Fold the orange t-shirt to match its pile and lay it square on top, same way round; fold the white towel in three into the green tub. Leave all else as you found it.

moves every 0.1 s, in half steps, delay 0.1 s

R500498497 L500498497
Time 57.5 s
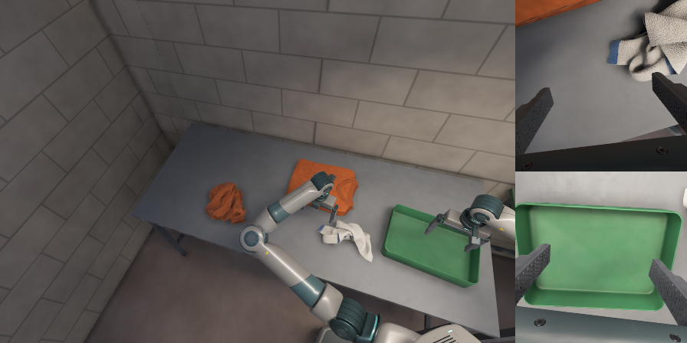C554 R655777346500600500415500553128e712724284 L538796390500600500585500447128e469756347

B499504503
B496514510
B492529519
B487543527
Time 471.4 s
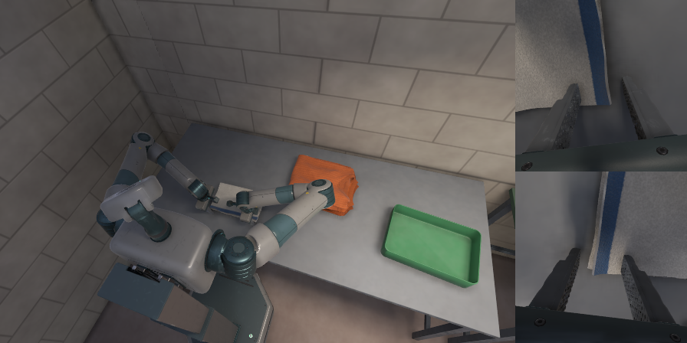C554 R460834406505599514531486594054e538745386 L404834425504599514468514406054e337734460

hold
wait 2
R499502502 L502502501
R499504504 L502504504
R499506504 L502506504
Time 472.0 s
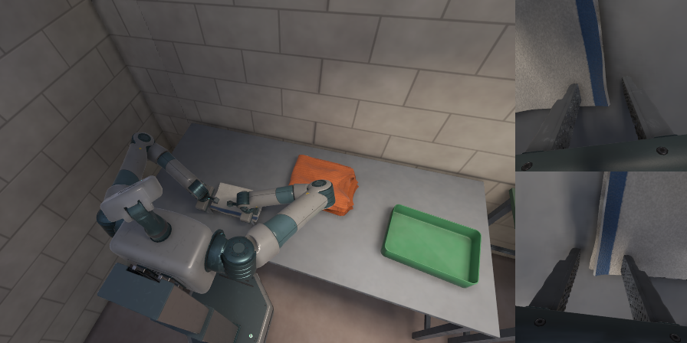C554 R460835406505599513531486594054e537745386 L404835425504599514468514406054e337735460

R500506503 L500506503
R502506501 L500506500
L500506500
R501504498
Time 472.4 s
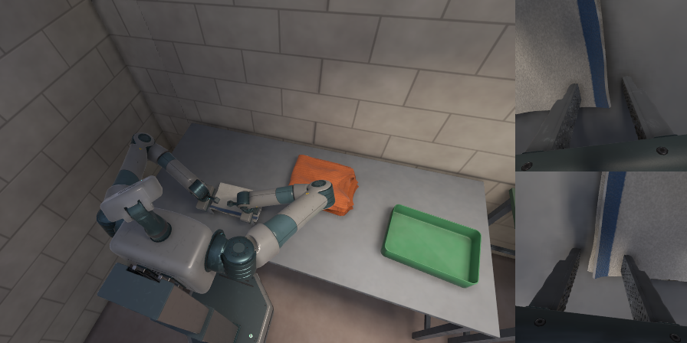C554 R460836407505599513531486594053e537745386 L404836426504599514468514406054e337735460

R500506500 L500506500
hold
R500506500 L500506500
R498506499
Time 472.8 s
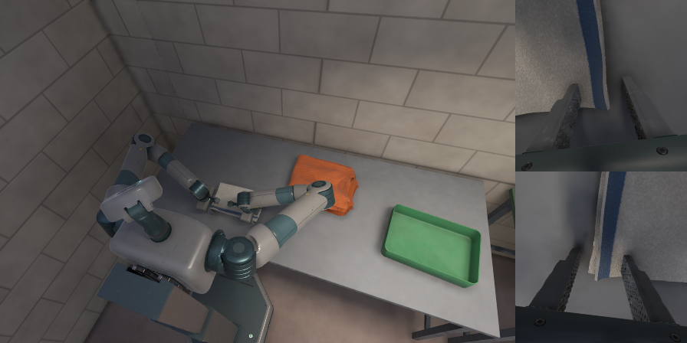C554 R460837407505599514531486594053e537746386 L404837426504599514468514406054e337736459

hold
L498500499
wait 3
L500502500498498499500
hold
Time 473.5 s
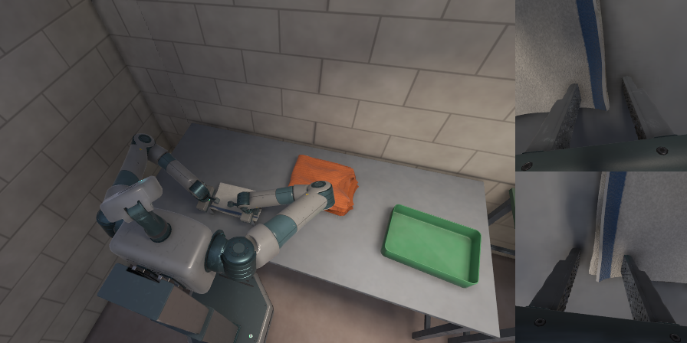C554 R460837407505599514531486594053e537746386 L404837426504599514468514406054e337736459

R500502500 L502502501501498498500
R502502504503500500500 L501502506504500498500
R503502507504500498492 L503502510507500497492
R505502511507500497500 L504502512510500497500
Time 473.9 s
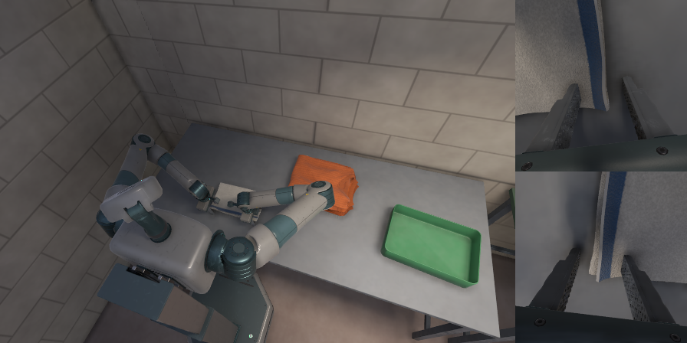C554 R460837407505599514531485594054e537746385 L404837426505599514469515406053e337737459

R505502511507500497493 L502502511510500497493
R505500511510500497500 L504502512511500495500
R503500510510500497492 L503500510511500495493
R503500510512500496500 L505502511513500495500
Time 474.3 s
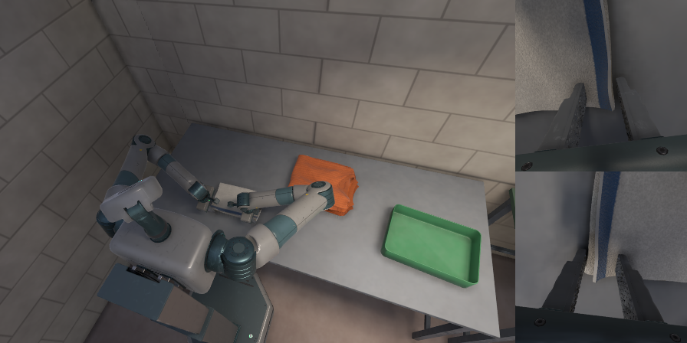C554 R461837409506598518531481593031e537747385 L405837428507598519469521407033e337738459

R503502510513500495494 L501500508512500496492
R503500510515500496500 L503500510512500496500
R504500508513502495494 L501500508510500497494
R504500508 L501500508
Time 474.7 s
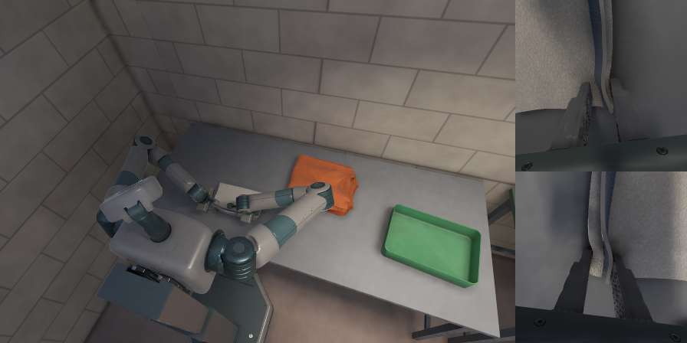C554 R461837411508596525530474592020e537749385 L406837429509596525470527409020e337739459

R503500507504500498494 L503500507503500500494
R503500507 L501500508
R501502506500500500493 L503500507500500500493
R502502504 L501502506
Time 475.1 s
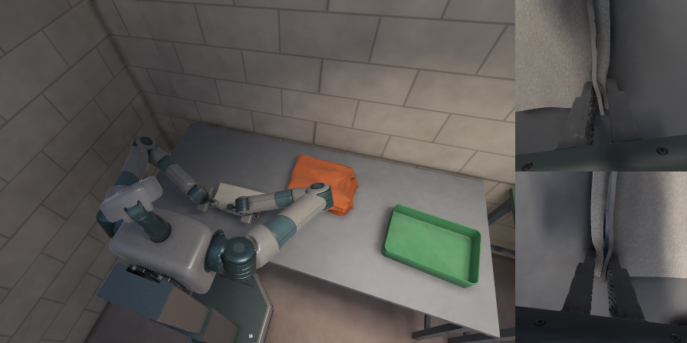C554 R462837412509596528530471591011e536749385 L406836431509596527470529409012e337739459

R502504501500500500495 L500504503500500500495
R501502498
R501504498 L500504500
hold
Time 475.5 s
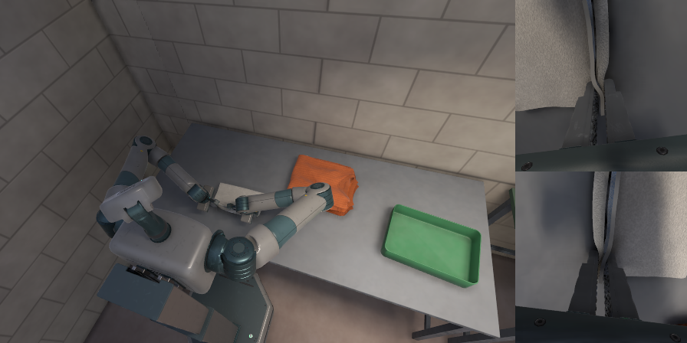C554 R462836412509596528530470591009e536749385 L406836431510596527470529409010e337739459

R501506498500500500497 L498502499500500500496
R501504498500500500497
R501504496498500499497 L498504499
hold
R500504497497500500497
hold
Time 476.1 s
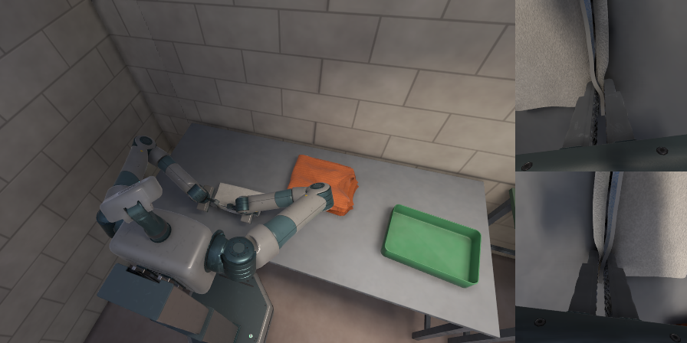C554 R462836413510595528530470591008e536749385 L406836431510596527470529409009e337739459

hold
R501506498500500500497
R501506498500500500497
R501506496500500500497
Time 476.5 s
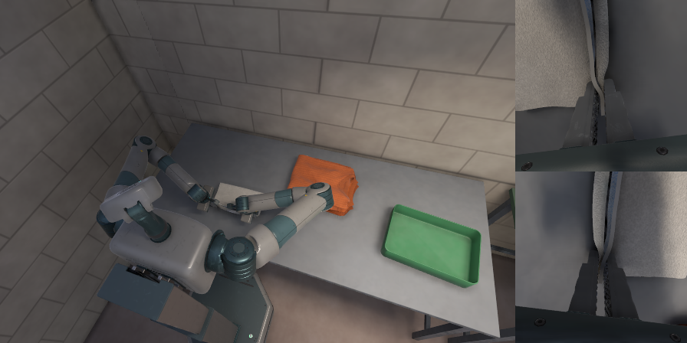C554 R462836413509596528530470591008e536749385 L406836431510596527470529409009e337739459

R501504496500500500497
R501504496498500499497
hold
hold
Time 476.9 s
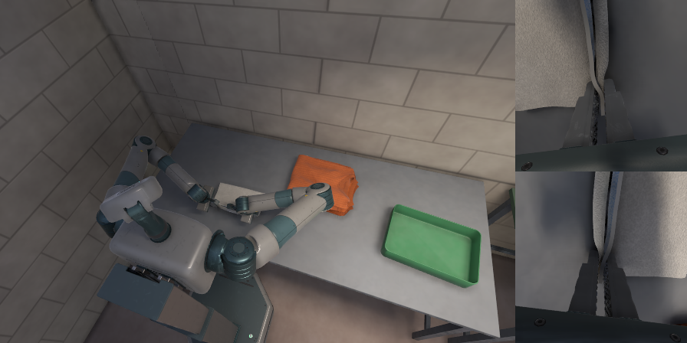C554 R462836413510595528530470591008e536749385 L406836431510596527470529409009e337739459

hold
R501496498499502502500 L500496500
R503486500 L500486503
R505470503496502502497 L500468507499500502500
R506452509496500502497 L502452511499500502496
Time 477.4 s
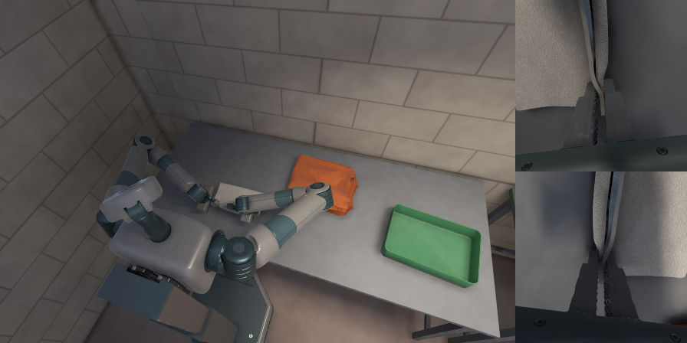C554 R462835413509596527531471591008e537748385 L406835432509596527470529409009e337738459

R508434520494500501497 L505436521498500503500
R511424530494500501497 L509426529496500502500
R514420539494500501497e515422510 L512420538
R515420545493500503497 L515418545494500501500
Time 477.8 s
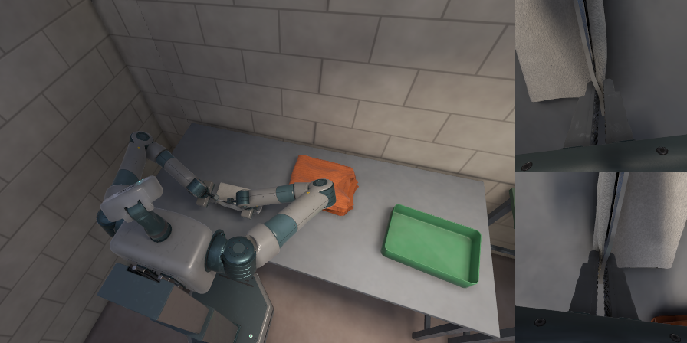C554 R464825417508597525531474591008e539739386 L408825436508596526469527409008e336729460

R517418549493500503497 L515418548493500503500
R517418549493500503500e507448500 L515418548493500503500e489416502
R517418546493500503500e509434501 L515418548493500503500
R517420546493500503500e505430503 L515418548493500503500
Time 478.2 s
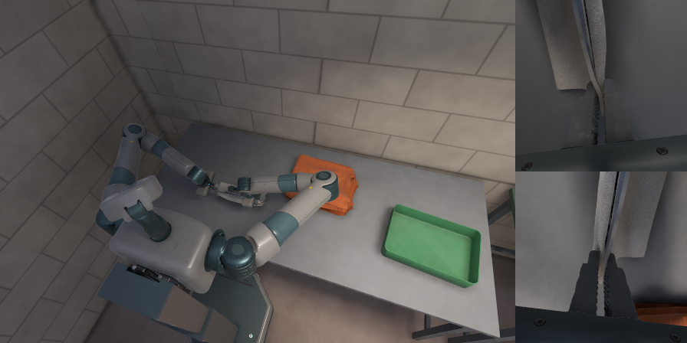C554 R466814423507597522531477592008e541729387 L410814442507597523469524408008e333716461

R517420546493500503500e505426503 L517418549493498503500
R517422549492500501500 L515420548493498503500
R517422549492500501500 L517420549492500501500
R518422551492500501500 L517422549490500503500
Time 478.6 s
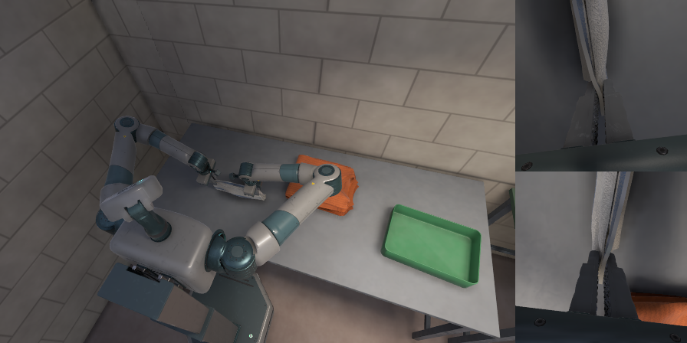C554 R469803431506598518532481593008e541718387 L412802450506598519469520407008e332706460

R518422551493500503500 L516422550490500503500
R519422553493500503500 L518422551493500503500
R519424553493500503500 L518424551493500503500
R521424554494500501497 L518424554
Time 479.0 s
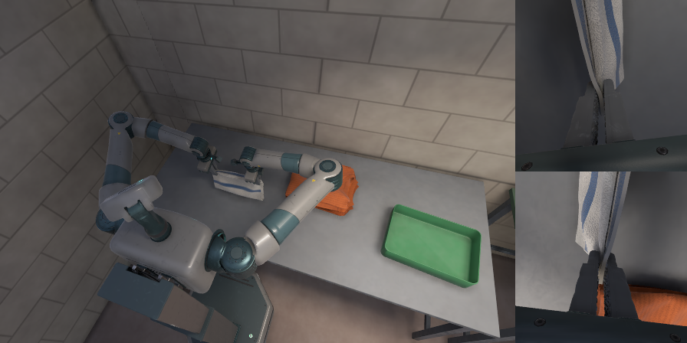C554 R471791439505599514532485594008e541711388 L415791458505599514469515406008e331699459

R518426554494500501500 L518426554496500502500
R520426555 L519426557496500502500e515466496
R520428555496500502500 L519428557e518466495
R521430557496500502500 L519428557496500502500e520470497
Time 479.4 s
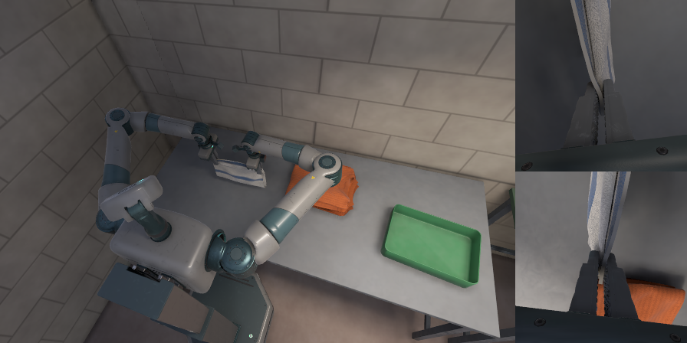C554 R474780448504599511532488594008e539705389 L418780466504599512469512406008e333693458

R521434554 L516434553e524474497
R517442549497500500500 L515440548497500500500
R512452538 L512452538
R510464527 L508464527
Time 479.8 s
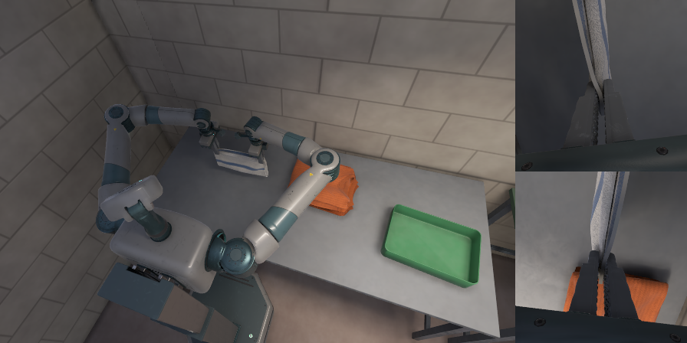C554 R477770457503600509532490594008e537701391 L421769475503599510468510406008e335690458

R507478515498500499497 L504476515
hold
R502494501 L500494503
hold
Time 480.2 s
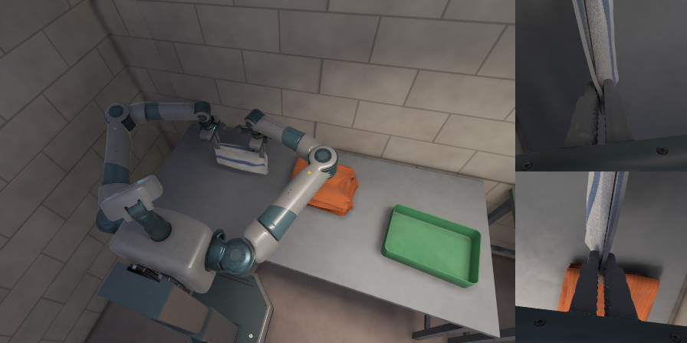C554 R478767459503600509532491594008e536700392 L422767478504599510468510406008e336689458

L498498499499500502500
hold
hold
hold
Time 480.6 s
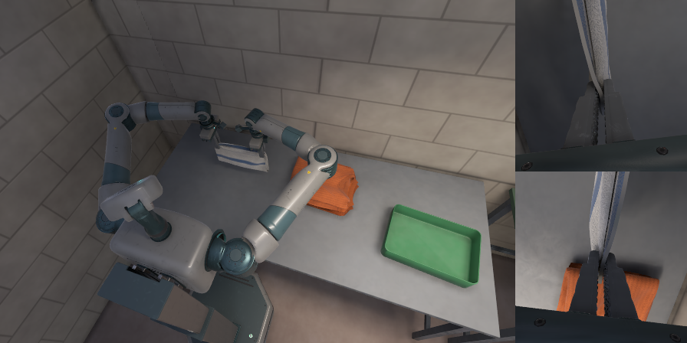C554 R478767459503600509532491594008e535700392 L422767478503600509468510406008e336689458

hold
hold
hold
hold
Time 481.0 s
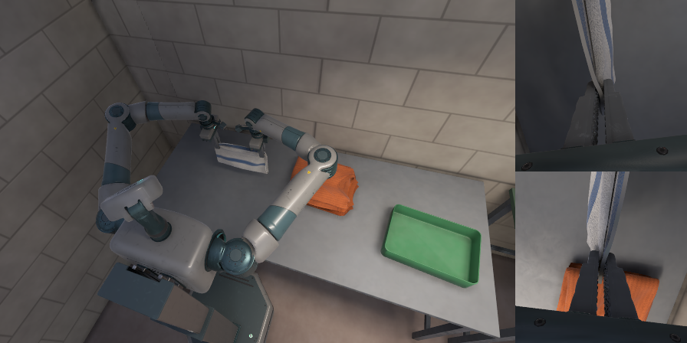C554 R478767459503600509532491594008e535700392 L422767478503600509468510406008e336689458

B500499500
B500496500
B500490499
B500484499
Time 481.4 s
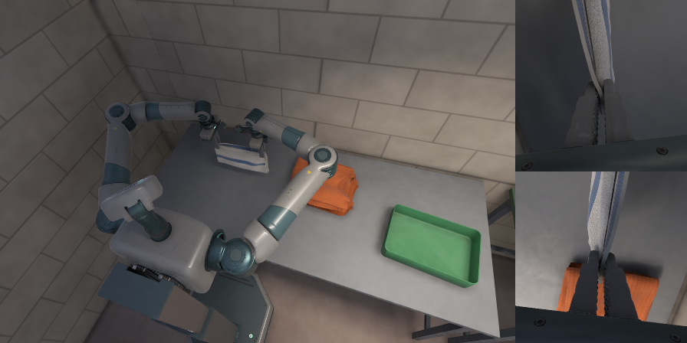C554 R479767459503600509532491594008e537700391 L422767478503600509468510406008e338689457

B500478498
B500472498
B500466497
B500461497
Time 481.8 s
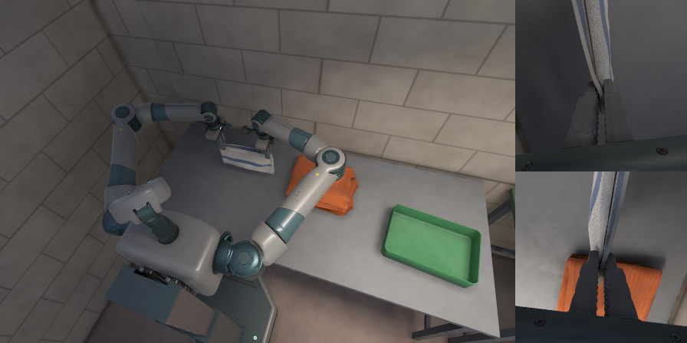C554 R491767455503600509533491594008e548700387 L434767474503600509468510406008e349689454

B500457497
B500452496
B500447496
B500443495
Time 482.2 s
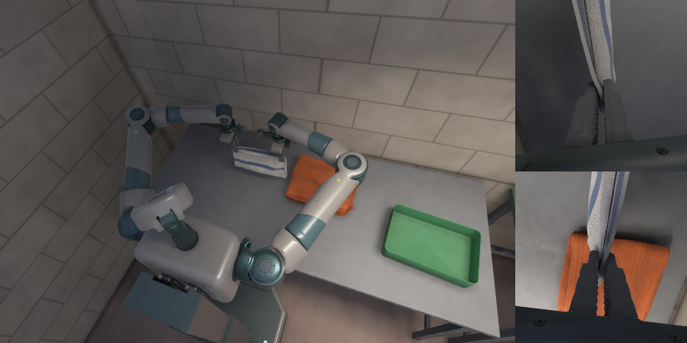C554 R510767447503600509533491594008e566700379 L454767467503600509467510406008e368689448

B500439495
B500435494
B500432495
B499429495
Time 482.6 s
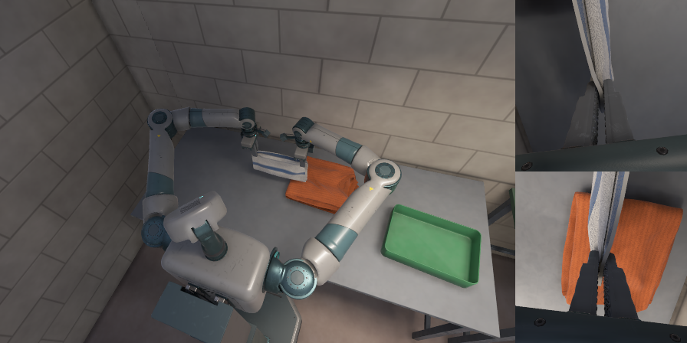C554 R533767438503600509535491593008e592700368 L477767459503600509465510407008e395689440

B499427494
L500498497 B499424493
B500423493
B500422494
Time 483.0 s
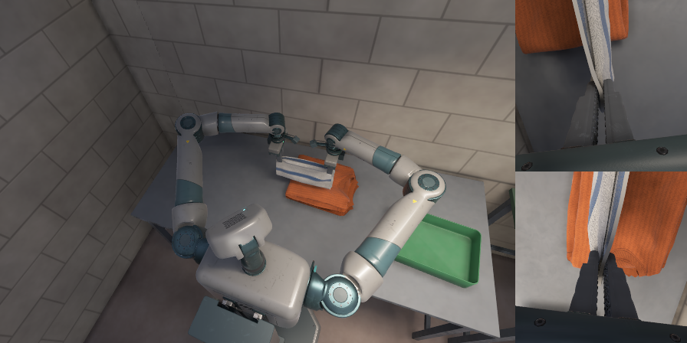C554 R568767424503600509536491593008e622700354 L512767445504600509464510407008e426689430

B500421494
B500421494
B500421494
B500422494
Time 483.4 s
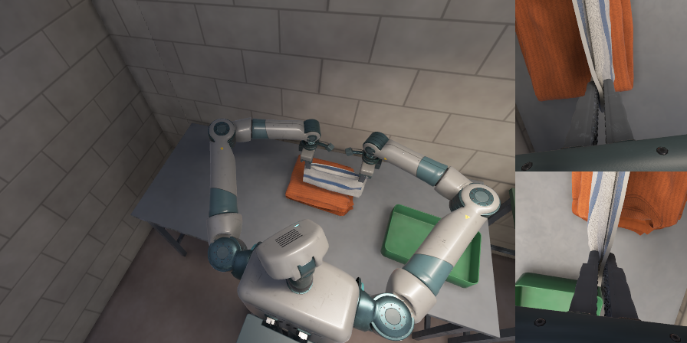C554 R596767412503600509538491592008e652700339 L541767434504600509462510408008e458689418

B499422493
B499424493
B500426494
B500428495
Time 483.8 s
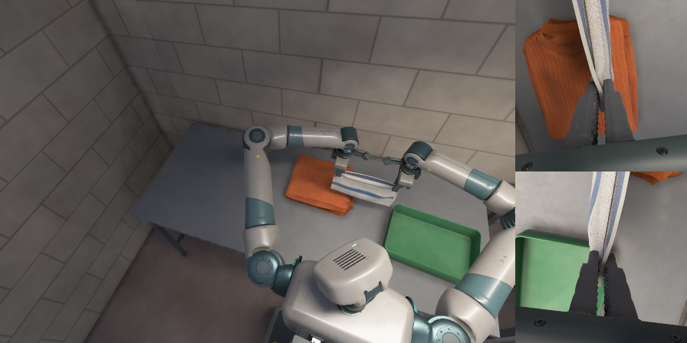C554 R628767398504600509539491591008e682700324 L573767421504600509461510409008e489689407

B500431495
B499434494
B500438494
B500441495
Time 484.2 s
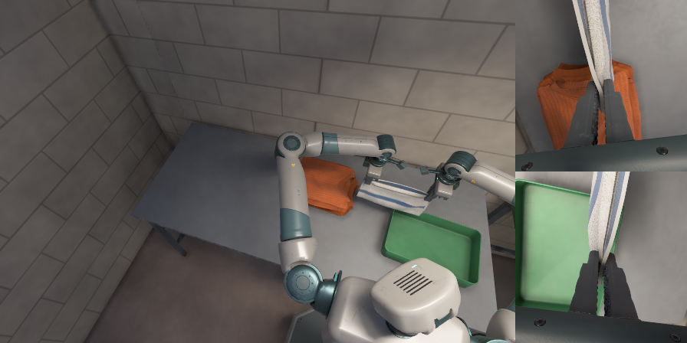C554 R655767385504600508541491591008e708700310 L601767409504600509459510409008e517689396

B500445496
B500450496
B500455496
B500460497
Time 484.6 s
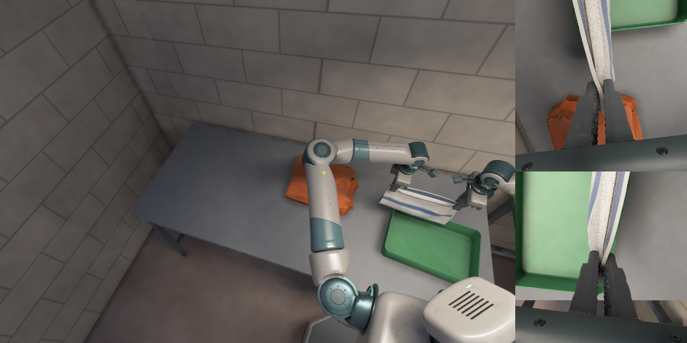C554 R677767374504600509542491590008e728700300 L623767399504600509458510410008e537689388

B500465498
B500471498
B500476498
B500482498
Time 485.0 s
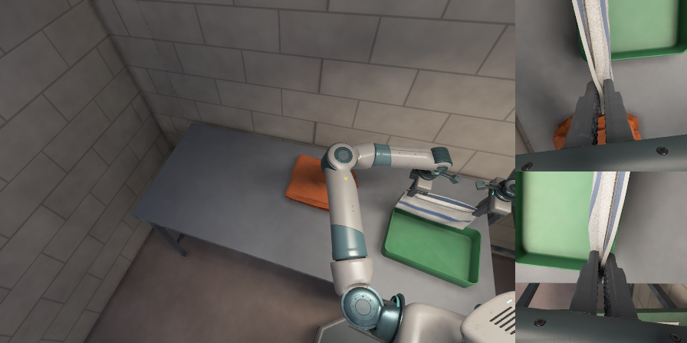C554 R690767368504600509543491590008e739700293 L636767393504600509457510410008e549689383

B500488499
B500494499
hold
hold
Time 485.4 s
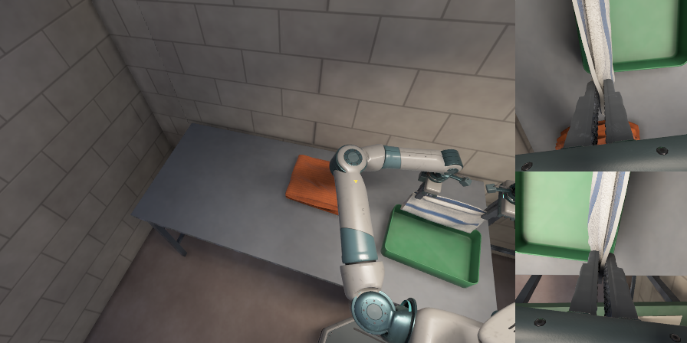C554 R694767365504600508543491590008e743700291 L641767391504600509457510410008e553689381

hold
hold
hold
R500498497500500500500
